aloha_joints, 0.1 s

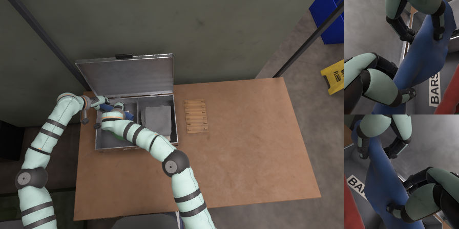R joints 113 14 -97 52 102 -74 92, 642 71 1010, -1 0 -100, 100 -5 -1, 18, tips 18 27 104, 18 60 105, 3 55 105. L joints 93 44 -75 50 130 -67 -12, 685 155 1003, -1 0 -100, -63 77 0, 10, tips 17 -29 104, 17 -55 106, 4 -48 104. Torso joints 236. Base. Camera 296 -136 1891, 34 -3 -94, -9 -100 0
[1.621, 0.771, -1.317, 0.881, 2.276, -1.162, -0.215, 0.12, 0.017, -0.029, 0.104, 0.017, -0.055, 0.106, 0.004, -0.048, 0.104, 1.971, 0.253, -1.697, 0.910, 1.780, -1.294, 1.598, 0.22, 0.018, 0.027, 0.104, 0.018, 0.060, 0.105, 0.003, 0.055, 0.105, 0.236, 0.000, 0.000, 0.000]

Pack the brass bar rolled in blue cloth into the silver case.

[1.625, 0.762, -1.316, 0.866, 2.274, -1.168, -0.224, 0.00, 0.014, -0.038, 0.101, 0.017, -0.045, 0.103, 0.004, -0.047, 0.103, 1.971, 0.257, -1.698, 0.915, 1.770, -1.288, 1.598, 0.04, 0.016, 0.053, 0.092, 0.017, 0.042, 0.100, 0.004, 0.044, 0.101, 0.236, 0.000, 0.000, 0.000]
